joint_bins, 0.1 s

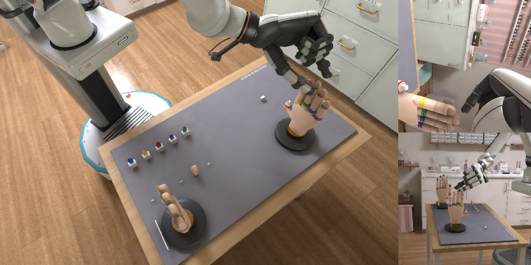R joints -10 35 99 -34 -33 -31, 845 196 975, 87 -15 -48, 18 98 3, 27, tips 21 33 177, 22 101 178, 9 62 100, -14 58 88, -31 56 81. Torso joints 518. Base. Camera 885 -257 1373, -38 37 -85, 79 61 -8

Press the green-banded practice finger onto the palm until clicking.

131 125 130 123 127 132 52 128 128 128 128 128 128 128 128 128 128 128 129 128 128 128 128 128 128 128
